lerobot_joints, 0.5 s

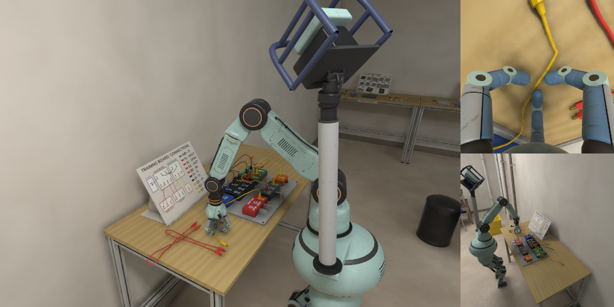R joints -13 37 114 -4 23 -5, 417 102 824, -1 0 -100, 93 36 -1, 23, tips 0 -19 133, 17 10 133, -17 10 132. Torso joints 290. Base. Camera -208 976 1661, 49 -78 -39, -85 -53 0
{"j1.pos": -12.9, "j2.pos": 37.0, "j3.pos": 114.2, "j4.pos": -3.8, "j5.pos": 22.5, "j6.pos": -4.7, "grip.pos": 16, "thumb_x.pos": 0.0, "thumb_y.pos": -19.4, "thumb_z.pos": 133.0, "index_x.pos": 16.9, "index_y.pos": 9.7, "index_z.pos": 133.1, "middle_x.pos": -16.7, "middle_y.pos": 9.7, "middle_z.pos": 132.2, "t1.pos": 290.3, "forward.pos": 0.0, "left.pos": 0.0, "turn_left.pos": 0.0}

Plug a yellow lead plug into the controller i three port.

{"j1.pos": -11.0, "j2.pos": 31.1, "j3.pos": 112.4, "j4.pos": 5.5, "j5.pos": 33.7, "j6.pos": -5.4, "grip.pos": 16, "thumb_x.pos": 0.0, "thumb_y.pos": -19.3, "thumb_z.pos": 133.0, "index_x.pos": 17.5, "index_y.pos": 9.7, "index_z.pos": 132.6, "middle_x.pos": -16.6, "middle_y.pos": 9.8, "middle_z.pos": 132.3, "t1.pos": 290.3, "forward.pos": -0.1, "left.pos": 0.1, "turn_left.pos": 0.0}
